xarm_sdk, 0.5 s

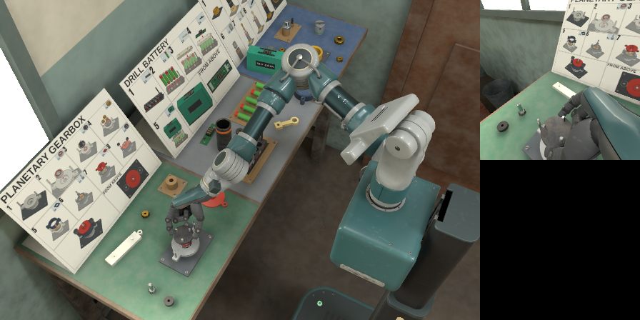R 488 158 95, -19 60 -78, 95 31 1, 31, tips 15 15 124, 14 78 125, 6 45 62, -10 42 56, -22 41 51. Base. Camera 48 621 1265, 29 -51 -81, -88 -47 -2
arm.set_servo_cartesian([487.9, 157.9, 94.6, 179.4, -39.0, 108.3])
arm.set_gripper_position(278)
arm.move_thumb(14.7, 15.1, 124.2)
arm.move_index(14.5, 77.8, 125.4)
arm.move_middle(6.3, 45.3, 62.5)
arm.move_ring(-9.9, 42.2, 56.1)
arm.move_little(-21.7, 41.5, 51.3)
base.move(0.0, 0.0, 0.0)

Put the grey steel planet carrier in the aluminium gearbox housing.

arm.set_servo_cartesian([488.0, 157.7, 74.6, 178.0, -38.8, 109.1])
arm.set_gripper_position(144)
arm.move_thumb(16.2, 29.0, 122.3)
arm.move_index(16.3, 62.9, 123.2)
arm.move_middle(6.3, 44.4, 63.1)
arm.move_ring(-10.4, 41.7, 56.5)
arm.move_little(-21.1, 40.6, 52.1)
base.move(0.2, 0.0, 0.0)
